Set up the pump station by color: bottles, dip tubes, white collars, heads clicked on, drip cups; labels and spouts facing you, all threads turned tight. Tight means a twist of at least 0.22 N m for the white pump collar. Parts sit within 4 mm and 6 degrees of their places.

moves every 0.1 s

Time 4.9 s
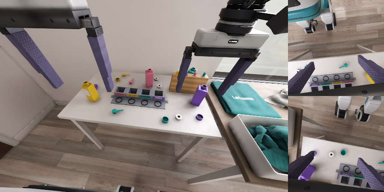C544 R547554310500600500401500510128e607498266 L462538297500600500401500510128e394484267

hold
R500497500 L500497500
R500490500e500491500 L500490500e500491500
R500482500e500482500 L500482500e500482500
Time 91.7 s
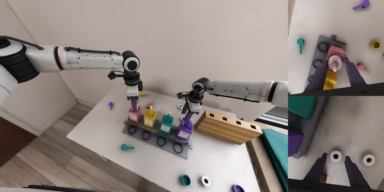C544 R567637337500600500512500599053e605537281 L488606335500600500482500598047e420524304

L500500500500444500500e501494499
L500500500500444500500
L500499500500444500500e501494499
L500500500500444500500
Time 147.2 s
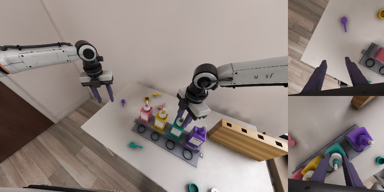C544 R546607311500600500525500403037e606511275 L448599340500600500599500513054e392525290

hold
hold
hold
R498500500500509501500
R498500500500517501500
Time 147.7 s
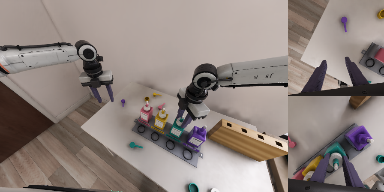C544 R546607311500600500519500402038e606510275 L448599340500600500599500513054e392525290

R499500500500516500500
R500500500500512500500
R501500500500508500500
R502500501500506500500
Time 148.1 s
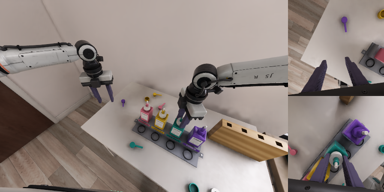C544 R546607311500600500502500400037e605510275 L448599340500600500599500513054e392525290

hold
hold
R501500500500503499500
R501500500500505499500
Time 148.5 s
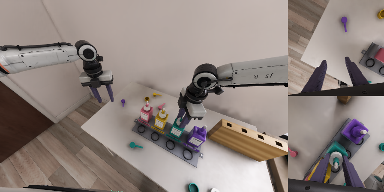C544 R546607311500600500497500400037e605510275 L448599340500600500599500513054e392525290

R501500500500507500500
R501500500500508500500
R501500500500507500500
R500500500500506500500
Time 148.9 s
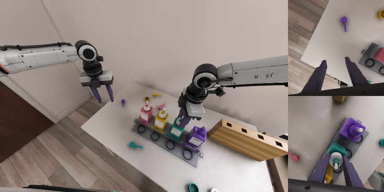C544 R546607311500600500487500401037e605510275 L448599340500600500599500513054e392525290

hold
hold
R500500501500501500510
hold
hold
